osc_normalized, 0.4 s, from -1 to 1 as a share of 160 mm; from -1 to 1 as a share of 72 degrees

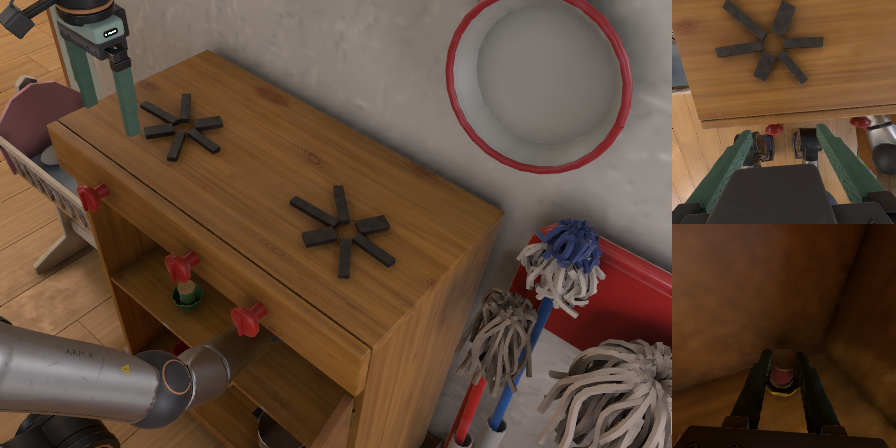R 658 -373 392, 82 -42 -39, -46 -89 1, 30. L 408 -47 794, 0 0 -100, 0 -100 0, 80. Camera 58 -686 1283, 57 42 -71, 64 -76 6

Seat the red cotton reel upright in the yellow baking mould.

[0.003, 0.000, -0.051, 0.000, 0.000, 0.000, 1.00, 0.000, 0.000, 0.000, 0.000, 0.000, 0.000, -1.00]
